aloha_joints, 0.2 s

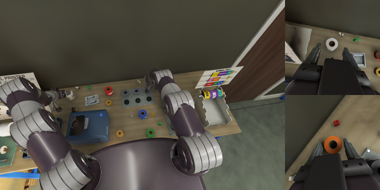R joints -5 89 7 52 97 -31 -56, 647 -253 39, 44 -48 -76, -71 -70 2, 69. L joints 32 72 5 77 -64 -23 36, 603 438 122, 66 0 -75, 0 -100 0, 71. Torso joints 894. Base. Camera 13 -10 906, 52 -9 -85, -16 -99 0
[0.565, 1.261, 0.082, 1.340, -1.116, -0.405, 0.636, 0.75, -0.086, 1.550, 0.124, 0.903, 1.693, -0.546, -0.979, 0.74, 0.894, 0.000, 0.000, 0.000]

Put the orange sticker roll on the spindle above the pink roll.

[0.564, 1.261, 0.082, 1.340, -1.118, -0.405, 0.637, 0.75, -0.082, 1.569, 0.119, 0.885, 1.688, -0.542, -0.980, 0.74, 0.894, 0.000, 0.000, 0.000]
